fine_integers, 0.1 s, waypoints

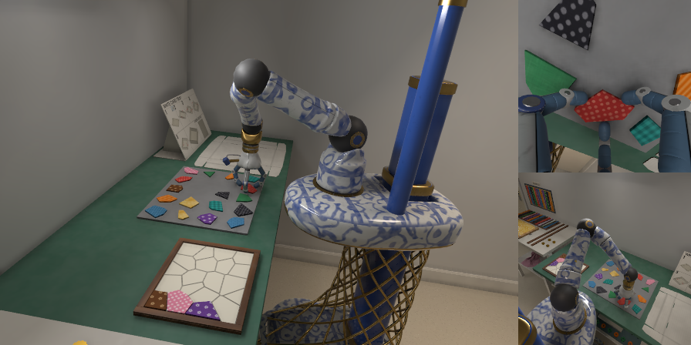R 322 -223 12, 1 2 -100, -23 -97 -2, 53, tips 0 -35 136, 30 17 136, -30 17 136. Base. Camera 458 964 594, -13 -91 -40, -99 11 9
32216,-22292,1160,-31051,3555,-50,5303,0,-3461,13611,3004,1720,13565,-2976,1709,13559,0,0,0

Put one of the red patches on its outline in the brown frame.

32224,-22286,792,-30990,3565,-56,4484,0,-3062,13305,2760,1619,13360,-2624,1556,13300,57,40,0
